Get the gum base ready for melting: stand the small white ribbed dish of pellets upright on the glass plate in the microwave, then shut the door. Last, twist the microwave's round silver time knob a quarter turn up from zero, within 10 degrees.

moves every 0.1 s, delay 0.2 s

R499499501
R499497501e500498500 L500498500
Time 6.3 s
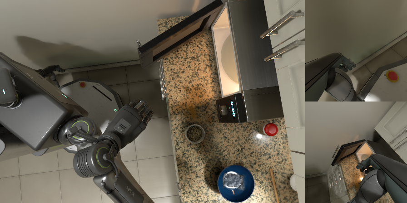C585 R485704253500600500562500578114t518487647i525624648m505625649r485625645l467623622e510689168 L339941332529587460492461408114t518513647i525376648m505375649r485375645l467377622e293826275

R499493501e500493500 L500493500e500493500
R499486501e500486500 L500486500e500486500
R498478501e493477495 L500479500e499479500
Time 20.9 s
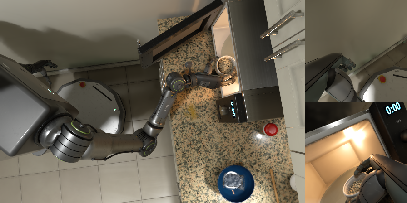C585 R591771314565536567576479438075t517509648i525594649m505609649r485604645l467600630e496789226 L339904333529587460492461408114t518513647i525376648m505375649r485375645l467377622e293788275

R553497519500495500500t500511500i500503500r501498500
R545497516500496500500t500509500i500504500m501492500
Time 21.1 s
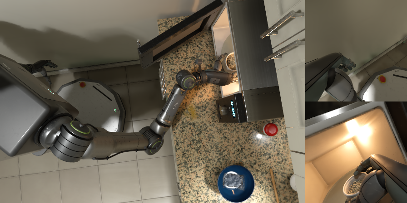C585 R602771318563536569578480440074t518509648i525592649m504609649r485604645l467600630e503785229 L339903332529587460492461408114t518513647i525376648m505375649r485375645l467377622e293788275

R534498511500497500500t499507500
R523501507t500509500
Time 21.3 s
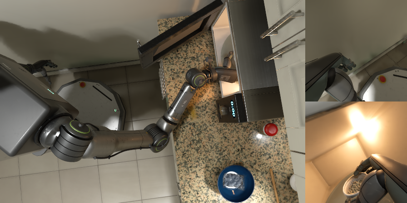C585 R612771321560536571580480443075t518509648i525593649m505609649r485604645l467600630e509780232 L339903332529587460492461408114t518513647i525376648m505375649r485375645l467377622e293788275

R513505504t500513500i500499500m500491500
R505508502t501517499i500497500m500491499r500497500
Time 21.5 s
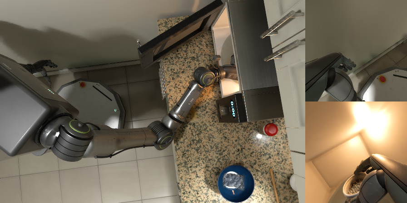C585 R619771324558536573581480445076t518508648i525596649m505609649r485604645l467600630e513777235 L339903333529587460492461408114t518513647i525376648m505375649r485375645l467377622e293788275

R500507501t501518499i500496500m500490499
Rt501517499m501490499
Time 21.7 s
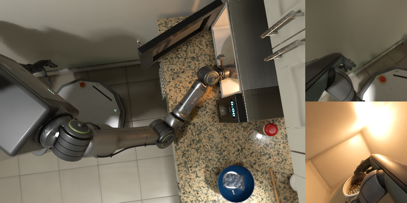C585 R622772325558536573581480445077t517508648i525596649m505609650r485604645l467600630e514775237 L339903332529587460492461408114t518513647i525376648m505375649r485375645l467377622e293788275

Rt500514499i500499500m501490499
Rt499512500i500502500m501491499
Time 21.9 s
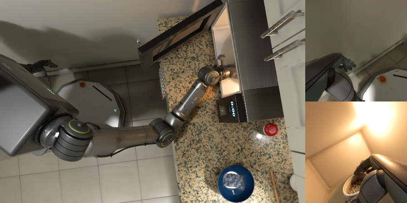C585 R622774325558536573581480445074t518509648i525594649m504609649r485604645l467600630e514776237 L339903332529587460492461408114t518513647i525376648m505375649r485375645l467377622e293788275

Rt499509500i500503500m501492499r500498500
Rt499508500i500504500
